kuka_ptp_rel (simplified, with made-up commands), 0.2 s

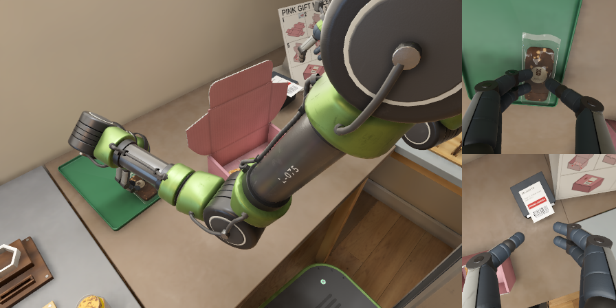R joints 11 3 132 42 -106 103, 506 -229 238, 41 -8 -91, -17 -98 0, 42, tips 0 -30 145, 12 29 146, -12 29 146. L joints 23 16 83 41 -102 84, 552 339 37, 5 1 -100, 17 -98 0, 18, tips 0 18 143, 12 -17 145, -12 -18 145. Torso joints 675. Base. Camera -15 476 692, 55 -43 -72, -61 -79 1

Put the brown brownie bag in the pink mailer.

R: GRIP(42.7)
L: PTP_REL {A1 0.00, A2 0.08, A3 -1.58, A4 -0.18, A5 1.13, A6 -0.98}
L: GRIP(17.0)
L: SET_thumb({thumb_x 0.0, thumb_y 0.7, thumb_z 1.7})
L: SET_index({index_x 0.0, index_y -0.6, index_z 1.1})
L: SET_middle({middle_x 0.0, middle_y -0.6, middle_z 1.1})
